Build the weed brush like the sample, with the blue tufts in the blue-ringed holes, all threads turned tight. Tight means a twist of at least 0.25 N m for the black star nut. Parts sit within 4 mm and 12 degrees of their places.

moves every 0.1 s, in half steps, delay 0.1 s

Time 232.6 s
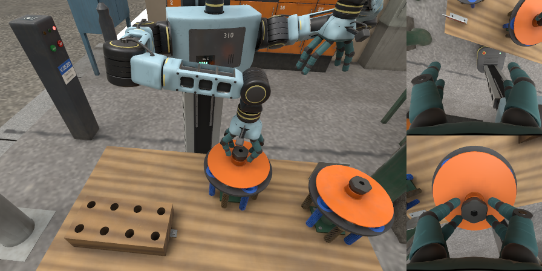C544 R528617357500600500403500525047t518469631i519531630m481531631r481469631e452555371 L587568400500600500402500481111t519566631i519434631m481434631r481566631e632547451

R498500502498356500500e498502500
R498500500498356500500
R498498500500358500500
R498498500500358500500
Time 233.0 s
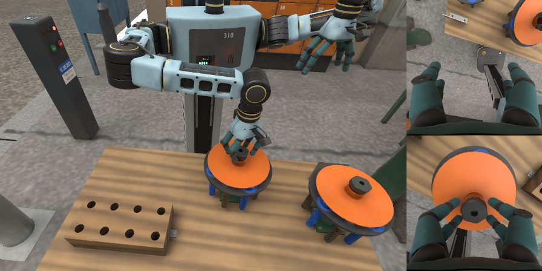C544 R528617357500600500415500447047t518469631i519531630m481531631r481469631e452556371 L588568399500600500402500481111t519566631i519434631m481434631r481566631e632547451

R498498502500356500500
R496500502500356500500
R496500502500356500500
R496500502498358500500
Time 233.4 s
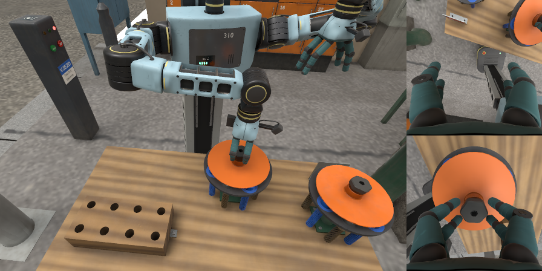C544 R528617357500600500480500402047t518469631i519531630m481531631r481469631e452558371 L588568399500600500402500481111t519566631i519434631m481434631r481566631e632547451

R498498502498364500500
R498498502500402500500
R498500502500444500500
hold
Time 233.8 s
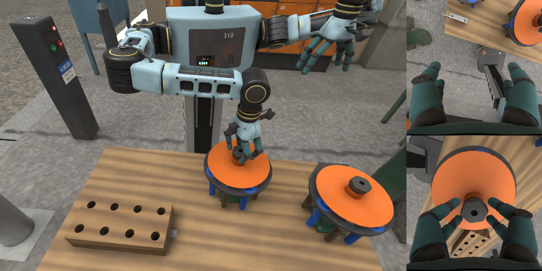C544 R528617357501600500551499414047t518469631i519531630m481531631r481469631e452559370 L587568400500600500402500481111t519566631i519434631m481434631r481566631e632547451

Rt500506500i500495500m500495500r500506500
Rt500512500i500489500m500489500r500512500
Rt500512500i500489500m500488500r500512500
Rt500505500i500491500m500496500r500505500
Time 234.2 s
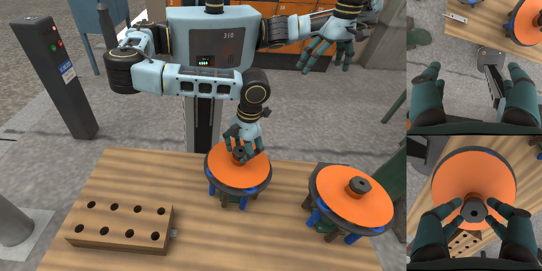C544 R528617357501600500560499420037t518474631i519527631m481527631r481474631e452559370 L588568399500600500402500481111t519566631i519434631m481434631r481566631e632547451

R498498500t500499500i500496501m500502500r500499500
Rt500509497i500490497m500488496r500512496
Rt500517494i500480492m500476491r500524491
Rt500518493i500479491m500476491r500525490
R498498500500508500500i500479491m500477491r500525490
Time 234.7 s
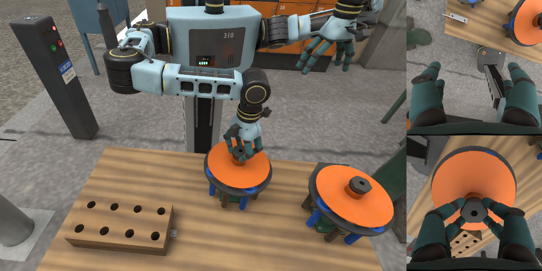C544 R528617357500600500559500420025t519479631i519520631m481522630r481479631e452559370 L588568400500600500402500481111t519566631i519434631m481434631r481566631e632547451

R498498500500544500500i500478491m500477491
R498498500500588500500t499517493i500475488m500474488r500528487
R498498500500620500500t499519492i500472486m500471486r500530485e500488502
R498498500500636498500t499520492m500470486r500531484
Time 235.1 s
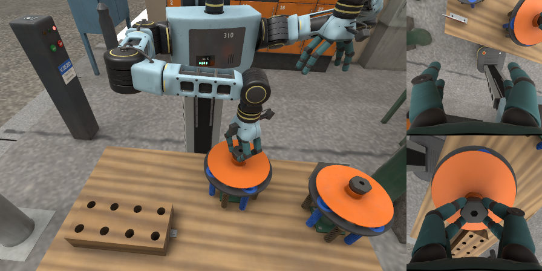C544 R528617357500600500542500409023t519481630i519520630m481521630r481480631e452559370 L587568400500600500402500481111t519566631i519434631m481434631r481566631e632547451

R498498502500642498500
R498498502500644498500i500472486r500531485
R498498502500644498500
R498498502500642500500
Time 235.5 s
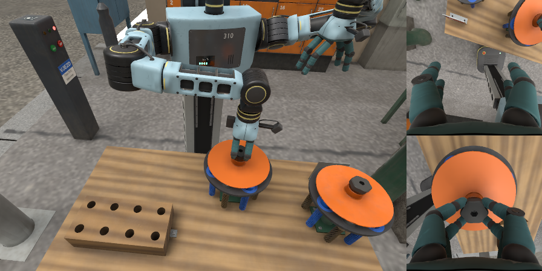C544 R528617357500600500467500406022t519481630i519519630m481521630r481480631e452558371 L587568399500600500402500481111t519566631i519434631m481434631r481566631e632548451

R498498502500642498500
R498498502502644498500
R498498502500644498500
R498498502500644498500
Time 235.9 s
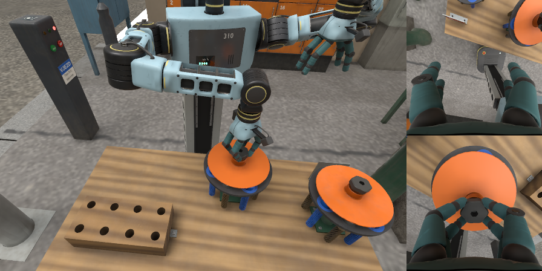C544 R528617357500600500409500458022t519481630i519520630m481521630r481480631e452557371 L588568399500600500402500481111t519566631i519434631m481434631r481566631e632548451

R498498502500644500500e502486502
R498498502500644500500
R498498502500644500500
R498498502500642498500
